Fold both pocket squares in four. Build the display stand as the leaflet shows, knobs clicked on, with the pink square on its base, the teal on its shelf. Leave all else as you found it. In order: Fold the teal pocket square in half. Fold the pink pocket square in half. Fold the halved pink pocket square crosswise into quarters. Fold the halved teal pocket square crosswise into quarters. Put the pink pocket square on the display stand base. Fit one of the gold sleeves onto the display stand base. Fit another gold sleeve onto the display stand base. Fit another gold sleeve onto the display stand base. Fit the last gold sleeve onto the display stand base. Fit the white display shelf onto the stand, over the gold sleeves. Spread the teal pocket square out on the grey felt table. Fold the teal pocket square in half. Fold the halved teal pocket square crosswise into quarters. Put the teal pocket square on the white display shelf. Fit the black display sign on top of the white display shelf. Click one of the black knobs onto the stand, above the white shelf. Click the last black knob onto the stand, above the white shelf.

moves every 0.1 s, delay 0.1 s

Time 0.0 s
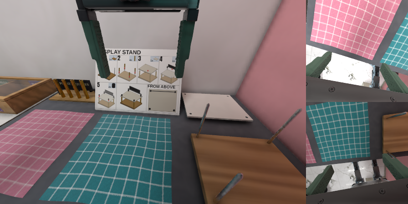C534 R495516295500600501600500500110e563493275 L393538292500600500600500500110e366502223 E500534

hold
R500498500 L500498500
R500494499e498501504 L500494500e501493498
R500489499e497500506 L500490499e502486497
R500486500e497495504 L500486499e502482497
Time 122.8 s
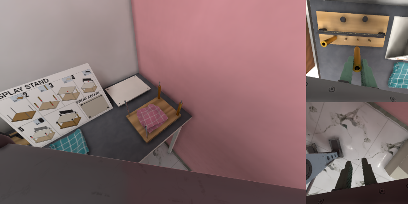C550 R578724219500600500599500486022e619604219 L315600286499600500588501548017e354536220 E508550

L550474519500509499500
L550474519500508499500
L550474518499508499500e498503509
L550474518499509499500e497506515
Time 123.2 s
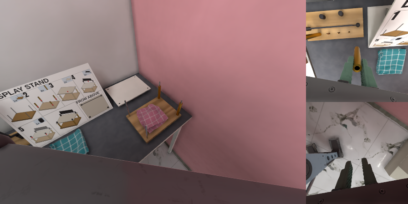C550 R578724219500600500599500486022e619604219 L337588294499600500593501536017e355533219 E508550

L551477520500509499500
L552483520500509499500
L554488520500509500500
L554492520500508500500
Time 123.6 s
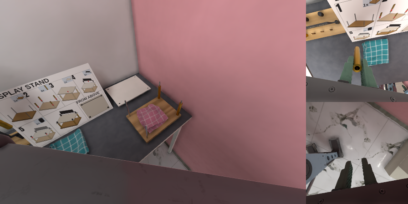C550 R578724219500600500599500486022e619604219 L359578303499600500597501523017e353536227 E508550

L554495520500508499500
L555497520500508499500
L555498520500508499500
L554498520500508499500
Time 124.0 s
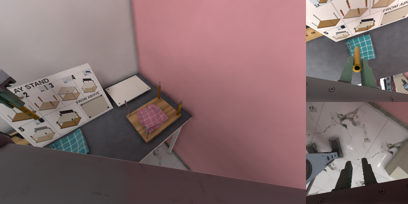C550 R578724219500600500599500486022e619604219 L383575312499600500599501511017e354539243 E508550

L554498520500508500500
L555498521500508500500
L555498521500508500500e523508553
L555498520500507499500e527503550
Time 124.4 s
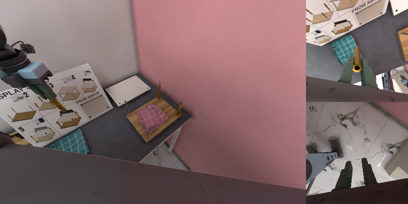C550 R578724219500600500599500486022e619604219 L408574321499600500600501498017e360545265 E508550

L554497520500507499500e530497547
L554498520500508499500e531488542
L555498520500508500500e533483539
L554497520500508500500e537484537
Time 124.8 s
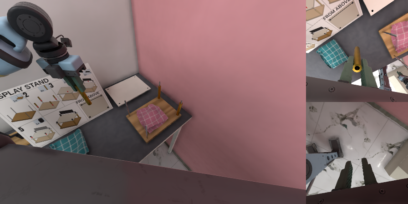C550 R578724218500600500599500486022e619604219 L432573329500600499599500486017e373543286 E508550

L554498520500508499500e539484533
L553498520501508499500e541487530
L543497517501506500500
L530499511500504500500
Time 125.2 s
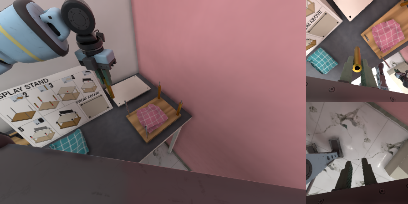C550 R578724219500600500599500486022e619604219 L456572338500600500597500475017e390536302 E508550

L515499505
L504500502
hold
hold
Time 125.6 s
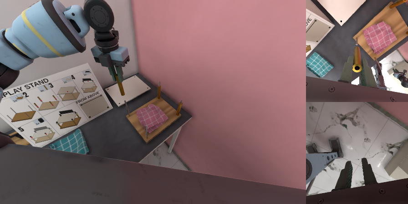C550 R578724219500600500599500486022e619604219 L464572341499600500596501471017e398536306 E508550

hold
hold
L500510500
L500520500
L500524500
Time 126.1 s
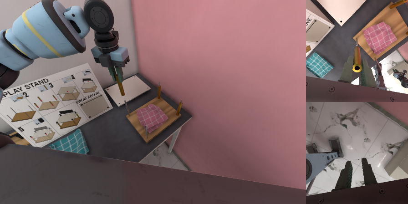C550 R578724219500600500599500486022e619604219 L464573341499600500596500471017e398537306 E508550

L500522500
L500516500
L500510500
L500508500
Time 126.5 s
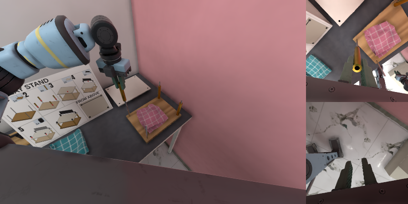C550 R578724218500600500599500486022e619604219 L464583341499600500596500471017e397541306 E508550

L500508500
hold
hold
hold
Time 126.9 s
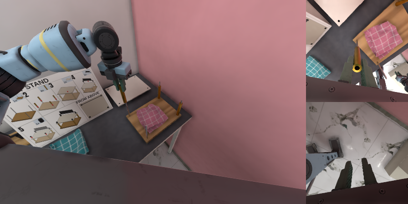C550 R578724219500600500599500486022e619604219 L464586342499600500596500471017e397543306 E508550

L500513500
L500527500e498509499
L500539499e498514498
L500544500e499518498
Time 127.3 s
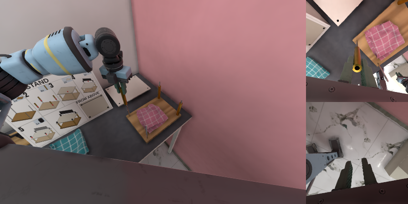C550 R578724218500600500599500486022e619604219 L464592341499600500596500471017e396545305 E508550

L500547500
L500545499
L500535500
L500527500
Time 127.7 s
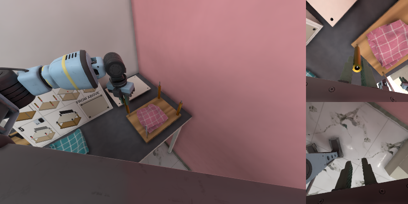C550 R578724219500600500599500486022e619604219 L464611342499600500596500471017e396554305 E508550

L500517500
L500509500500500500519
L500503500
hold
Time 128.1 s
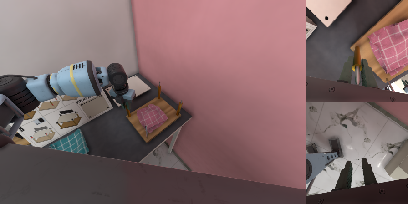C550 R578724219500600500599500486022e619604219 L464620342499600500596500471025e397558304 E508550

hold
hold
hold
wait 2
L500485500
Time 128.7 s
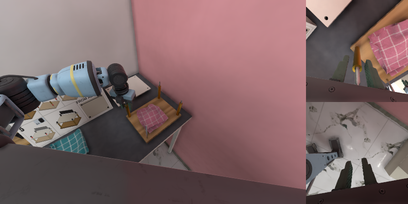C550 R578724219500600500599500486022e619604219 L464620342499600500596501471036e397558304 E508550

L499469500
L497455499e495477501
L491451496500499500500
L474465490500496500500
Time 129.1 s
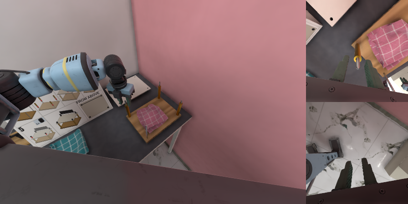C550 R578724218500600500599500486022e619604219 L464608341500600500596500471036e395552305 E508550

L456485483500493500500
L446496479499491500500
L445499478499491500500
L447500478500491500500
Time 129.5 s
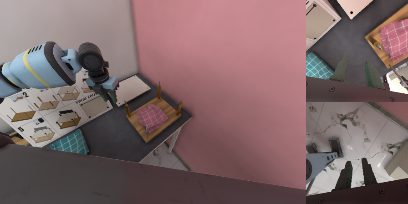C550 R578724219500600500599500486022e619604219 L447598335500600500598500480036e381548294 E508550

L447500478500491500500e464493455
L446500478500491500500
L446500479500491500500
L446500479499491501500
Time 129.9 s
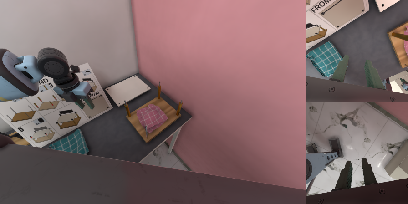C550 R578724218500600500599500486022e619604219 L423598325500600500600500494036e364546274 E508550

L446500478499491501500
L447500479500491500500
L446500479500491500500
L446500479500491500500
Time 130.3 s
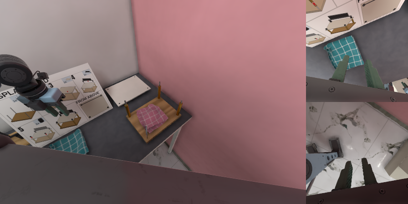C550 R578724218500600500599500486022e619604219 L399598316500600500600500508036e355543251 E508550

L446500479500491500500
L446500479500491501500e498496458
L446500479500492501500e500499463
L446499479500491500500
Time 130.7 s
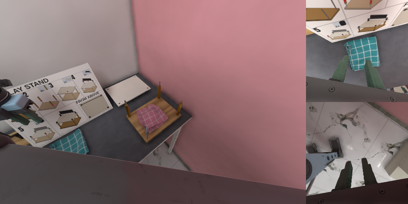C550 R578724219500600500599500486022e619604219 L375598306500600500598500522036e353541232 E508550

L445500478500491500500
L445501478500491501500
L446499479500491501500
L447499480500491501500e503501487
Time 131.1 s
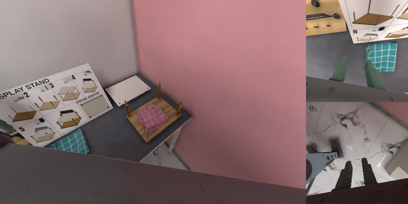C550 R578724219500600500599500486022e618604219 L351599297500600500594499535036e354540219 E508550

L446500479500491501500e502503491
L446501479500492500500e501501495
L446502479500492500500
L447507479500493501500
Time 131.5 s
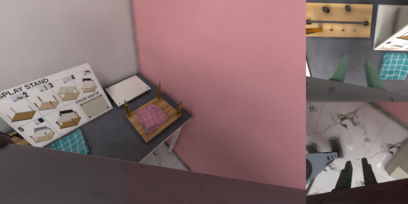C550 R578724219500600500599500486022e619604219 L327598287501600500588499547036e355539215 E508550

L447511480500494501500
L449518481
L452523482500498501500
L461521486
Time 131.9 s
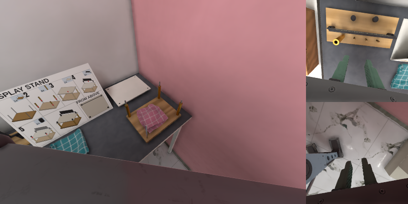C550 R578724219500600500599500486022e619604219 L304604278501600500584499554036e354540220 E508550

L473516490
L486509496
hold
L500500501
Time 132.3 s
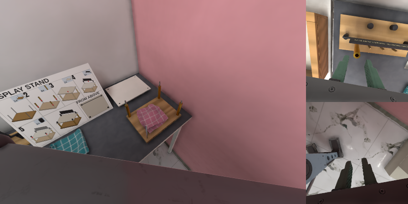C550 R578724219500600500599500486022e619604219 L291610273501600501583499555036e353543228 E508550

hold
L500501500
L500508501
L500516501
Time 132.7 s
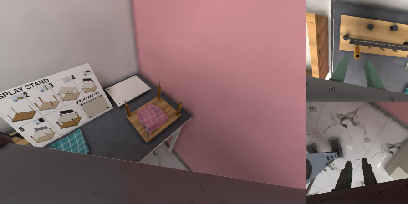C550 R578724219500600500599500486022e619604219 L291611273500600500584499555036e353543228 E508550

L500522501
L500525500
L500522500
L500515500
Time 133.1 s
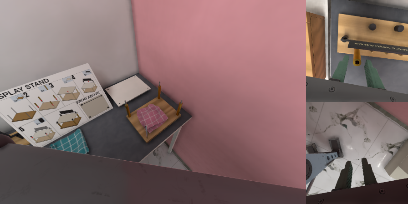C550 R578724219500600500599500486022e619604219 L291620273500600500584500555036e353545231 E508550

L500507500
hold
hold
L500500500500500500464
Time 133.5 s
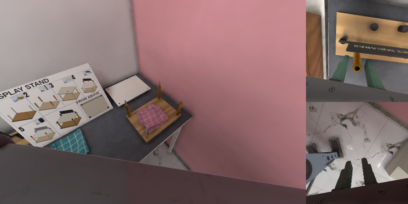C550 R578724219500600500599500486022e619604219 L291624273500600500584500555036e353546232 E508550

hold
hold
hold
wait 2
L500485500e500499493
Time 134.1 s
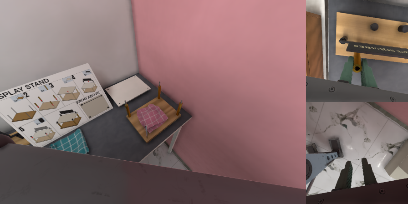C550 R578724219500600500599500486022e619604219 L291624273500600500584500555017e353546232 E508550

L502469501e501496485
L513460502500502500500
L526457505500504500500
L538462506500506500500
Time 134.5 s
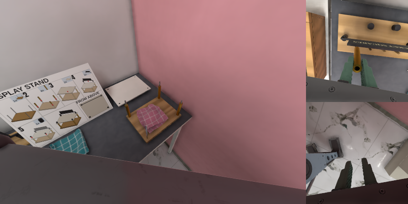C550 R578724218500600500599500486022e619604219 L294612273500600500584500554017e353543226 E508550

L547472508500507499500
L553477509500507499500e506495473
L554478509500507499500e506497477
L555477509500508499500e505496483
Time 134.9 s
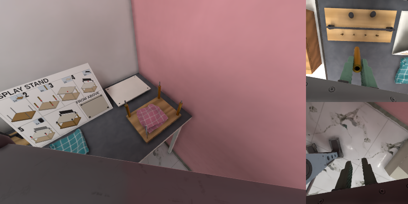C550 R578724218500600500599500486022e619604219 L312598277499600500589501546017e356539212 E508550

L555477509500508498500e503497490
L555477510499508498500
L555477510500508499500
L555478509500507499500
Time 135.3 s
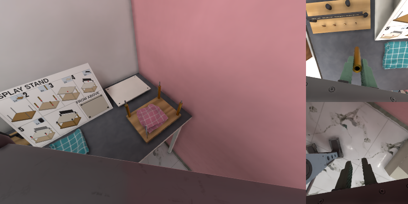C550 R578724219500600500599500486022e619604219 L336587281499600500594501535017e357537206 E508550

L556479509499507498500e498500506
L557484510499508498500e496502513
L558488511500508499500e495502517
L559493510500508499500e494502522
